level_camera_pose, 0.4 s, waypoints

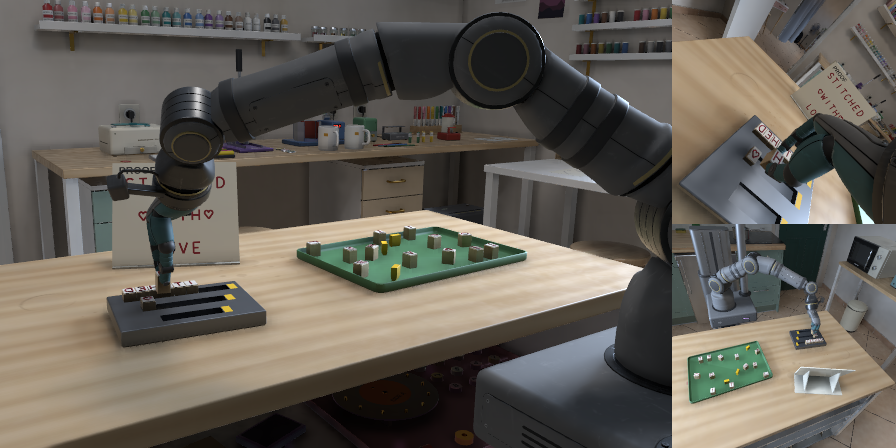R -211 243 780, -2 100 -2, -43 0 90, 8, tips 14 24 104, 14 51 106, 6 38 52. Base. Camera 307, 0 22 97, 100 -1 0
R447561445498600498457500590008t500500500i500500500m500500500 B500500500

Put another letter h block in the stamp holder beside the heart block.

R447564445497600498457501590000t501514496i502487496
